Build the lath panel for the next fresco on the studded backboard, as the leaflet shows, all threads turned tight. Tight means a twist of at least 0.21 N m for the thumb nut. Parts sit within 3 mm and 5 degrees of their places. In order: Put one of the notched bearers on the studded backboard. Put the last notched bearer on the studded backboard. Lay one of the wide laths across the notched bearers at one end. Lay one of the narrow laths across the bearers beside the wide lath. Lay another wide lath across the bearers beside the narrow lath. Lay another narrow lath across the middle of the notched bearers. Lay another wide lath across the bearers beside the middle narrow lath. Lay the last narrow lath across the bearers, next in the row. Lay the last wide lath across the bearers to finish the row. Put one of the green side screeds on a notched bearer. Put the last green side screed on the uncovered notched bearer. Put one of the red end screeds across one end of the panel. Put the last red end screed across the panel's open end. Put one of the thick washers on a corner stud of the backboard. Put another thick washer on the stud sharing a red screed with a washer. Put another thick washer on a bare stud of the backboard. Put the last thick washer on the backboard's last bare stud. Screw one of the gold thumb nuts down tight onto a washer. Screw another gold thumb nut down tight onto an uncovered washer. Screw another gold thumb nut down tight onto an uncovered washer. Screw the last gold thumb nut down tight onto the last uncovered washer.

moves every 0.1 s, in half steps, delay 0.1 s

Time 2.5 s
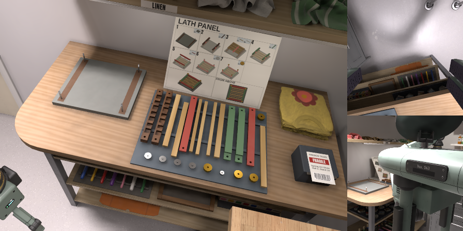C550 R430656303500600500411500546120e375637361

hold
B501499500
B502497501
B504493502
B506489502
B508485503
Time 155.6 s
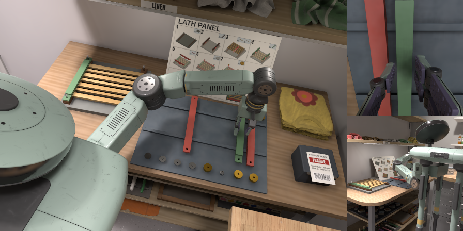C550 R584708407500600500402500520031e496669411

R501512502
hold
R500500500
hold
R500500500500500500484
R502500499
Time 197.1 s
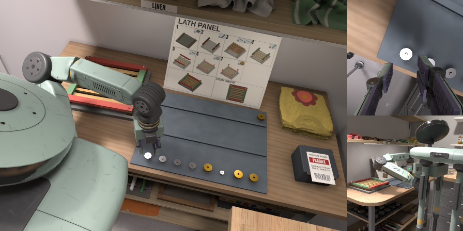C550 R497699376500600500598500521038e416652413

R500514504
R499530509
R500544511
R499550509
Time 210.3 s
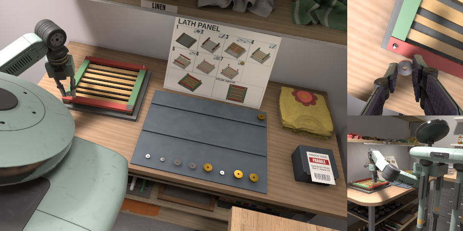C550 R420693431501600500598499521023e367658362

R483516507
R494510502
hold
hold
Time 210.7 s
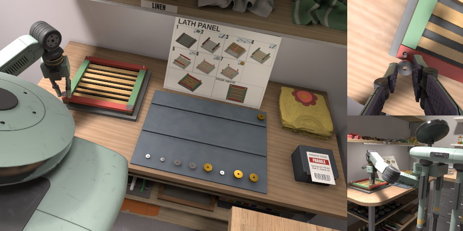C550 R416696432500600500598500521023e366660361

hold
R501500502
R499502507
R498504512
R498504512
R497502510
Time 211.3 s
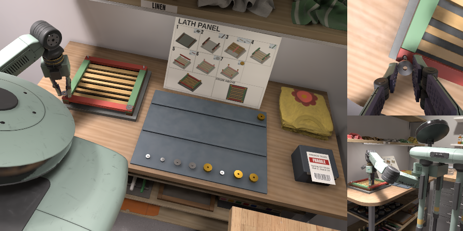C550 R416697434500600500598500521023e366661362

R497502510
R499506507
R500510504
R501512502
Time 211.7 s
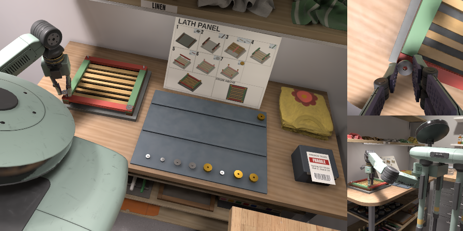C550 R415698435500600500598500521023e366661364

R500512500
R500510500
R500510500
R500512500
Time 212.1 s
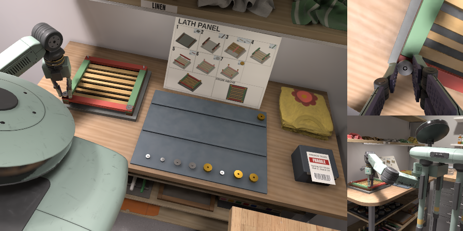C550 R415700436500600500598500521023e366662364

R500512500
R500512500
R500510500
R500500500
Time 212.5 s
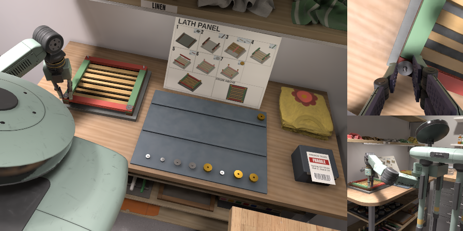C550 R415702436500600500598500521023e365663363

hold
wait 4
R500500500500500500510
R500500500500500500507
hold
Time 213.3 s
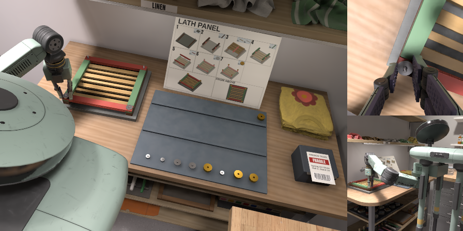C550 R415702436500600500598500521027e365663363

hold
hold
hold
R500500500500500500484
hold
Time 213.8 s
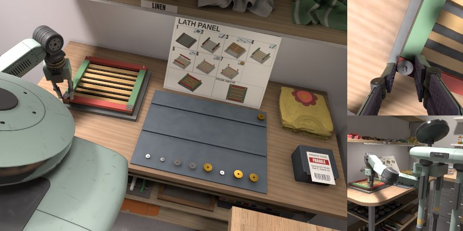C550 R415702436500600500598500521029e365663363

hold
hold
hold
hold
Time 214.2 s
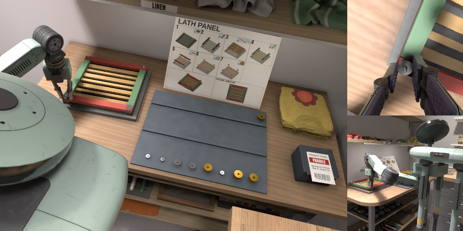C550 R415702436500600500598500521023e365663363

hold
hold
hold
R499500498
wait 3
R500500500500500500510
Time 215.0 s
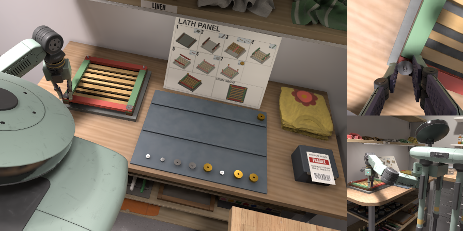C550 R415702435500600500598500521022e365663363

R500500500500500500507
hold
hold
hold
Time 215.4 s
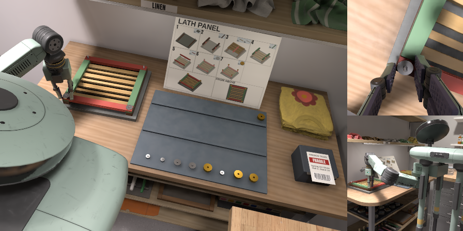C550 R415702435500600500598500521030e365663363

hold
R502486499
R506470498
R520460492
R540460486500500500509
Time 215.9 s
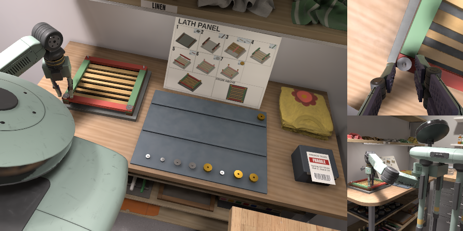C550 R417697435500600500598500521030e366660364

R566472475500502500500
R586484467500504500500
R595494463500504500500
R603498460500504500500
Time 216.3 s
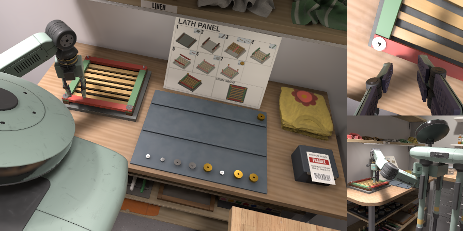C550 R431693429500600501598500520039e369656366

R604500459497504499500e531478544
R603500460497504499500e530500563
R603500460499504498500e538498567
R603500460499504498500e544480555
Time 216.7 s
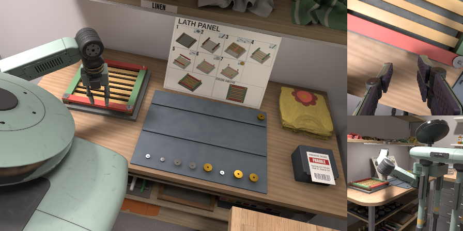C550 R456693420499600500599500516039e378651380

R603500460499506498500e554484562
R604500459499506498500e563494574
R600502459499504498500e569504578
R598500454499504498500e575502573
